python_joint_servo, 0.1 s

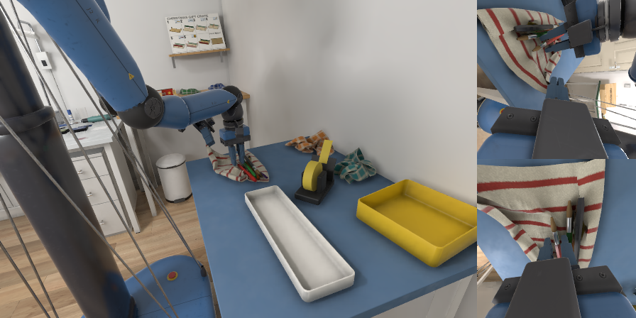R joints -40 17 72 0 -88 -59, 427 78 28, 0 0 -100, 99 16 0, 20. L joints 32 -9 91 57 -107 -50, 349 171 83, 11 -88 -47, -45 -47 76, 2. Torso joints 753. Base. Camera 275 -688 397, 18 89 -42, 97 -24 -10
right.servo_j([-0.703, 0.288, 1.248, -0.002, -1.537, -1.031])
right.gripper.move(0.020)
left.servo_j([0.555, -0.162, 1.580, 0.997, -1.866, -0.878])
left.gripper.move(0.002)
torso.move(0.753)
base.move(0.000, 0.000, 0.000)

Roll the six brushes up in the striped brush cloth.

right.servo_j([-0.698, 0.273, 1.303, 0.007, -1.566, -1.035])
left.gripper.move(0.000)
